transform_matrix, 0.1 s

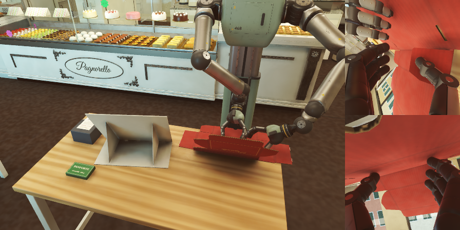R 471 -6 827, 83 -1 -56, 13 98 18, 83, tips 0 -51 145, 23 50 147, 0 50 147, -23 50 147. L 547 86 873, -1 -82 -57, 72 39 -58, 46, tips 0 33 145, 23 -31 147, 0 -31 147, -23 -31 147. Base. Camera 1522 0 1642, -80 -25 -55, -28 96 -3
right matrix: -0.543 0.126 0.830 0.471 0.218 0.976 -0.006 -0.006 -0.811 0.178 -0.557 0.827; gripper: 0.083; thumb: 0.000 -0.051 0.145; index: 0.023 0.050 0.147; middle: 0.000 0.050 0.147; ring: -0.023 0.050 0.147
left matrix: -0.698 0.716 -0.006 0.547 0.411 0.395 -0.822 0.086 -0.586 -0.576 -0.570 0.873; gripper: 0.046; thumb: 0.000 0.033 0.145; index: 0.023 -0.031 0.147; middle: 0.000 -0.031 0.147; ring: -0.023 -0.031 0.147
base: 0.000 0.000 0.000

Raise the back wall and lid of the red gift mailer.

right matrix: -0.547 0.125 0.828 0.472 0.233 0.973 0.007 -0.007 -0.804 0.196 -0.561 0.823; gripper: 0.084; thumb: 0.000 -0.052 0.145
left matrix: -0.698 0.716 -0.006 0.549 0.410 0.392 -0.823 0.082 -0.587 -0.577 -0.568 0.872; gripper: 0.045; thumb: 0.000 0.032 0.145
